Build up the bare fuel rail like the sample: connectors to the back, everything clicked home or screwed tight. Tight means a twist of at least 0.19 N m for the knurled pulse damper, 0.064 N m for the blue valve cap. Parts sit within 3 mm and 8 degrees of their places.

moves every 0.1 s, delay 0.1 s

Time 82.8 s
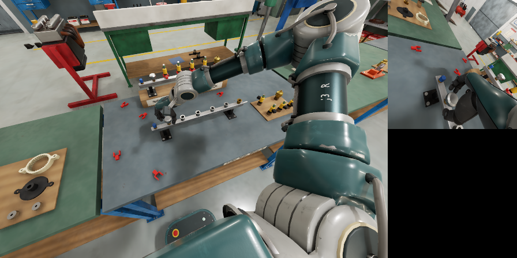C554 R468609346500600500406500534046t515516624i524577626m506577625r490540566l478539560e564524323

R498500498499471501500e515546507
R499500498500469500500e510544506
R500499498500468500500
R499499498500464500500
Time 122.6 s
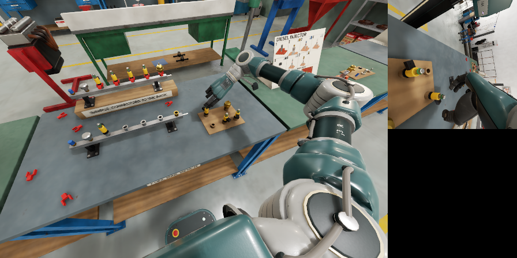C554 R520608375454584530446500416052t515514625i524580626m506581626r490541566l479539560e590556312

R498503497t500505500i500495500m500495500
R497509496
R497518496500501499500t500505500i500495500m500495500
R496524496t500504500i500494500m500495500e497505502
R495524497t500504500i500493500m500495500e495504504
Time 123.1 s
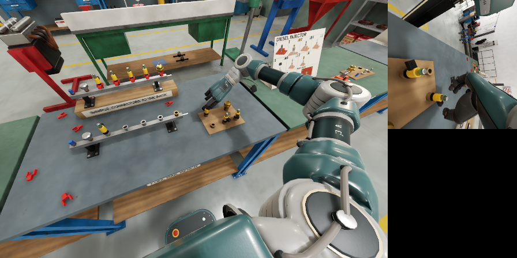C554 R520614374455584530445500416041t515519625i524575626m506575626r490541566l479539560e589557313

R495521499t500504500i500493500m500495500
R496514500t500505500i500493500m500495500
R497507499t500505500i500493500m500494500
R499502499t500505500i500493500m500494500
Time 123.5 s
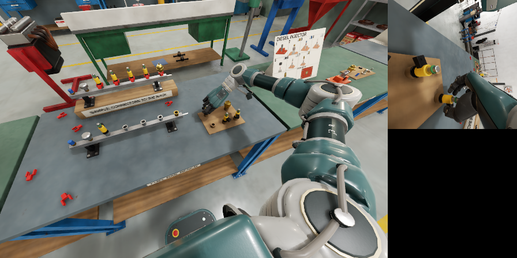C554 R518622374455584530445500416028t515524625i524565626m506568626r490541566l479539560e587559314

R500500499500499500500t500506500i500493500m500494500
Rt500506500i500493500m500494500
R499500499500499500500t500506499i500497499m500494499
R499500499500499500500t500500499m500494500
